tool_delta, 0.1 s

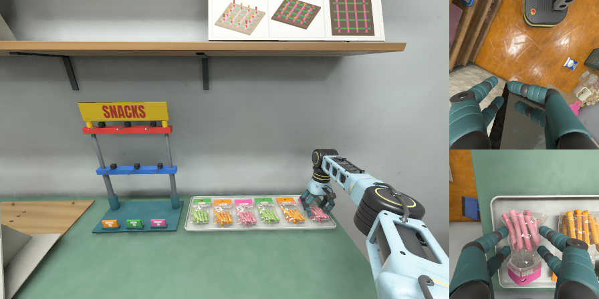R 360 518 568, 0 99 -10, -100 0 -2, 45, tips 19 -30 131, 19 31 132, -19 30 131, -19 -30 132. L -572 341 -179, 6 100 -8, 55 -10 -83, 18, tips 19 -15 116, 19 -49 131, -19 -43 131, -19 -7 118. Base. Head -34 24. Camera 548, 0 41 91, 100 0 0

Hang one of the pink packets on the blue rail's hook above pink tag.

R505503464500499500496t500501500i500498500m500498500r500502500 L500500500500500500500t500500501i500500500m500500501r500500500 B500500500 E501500
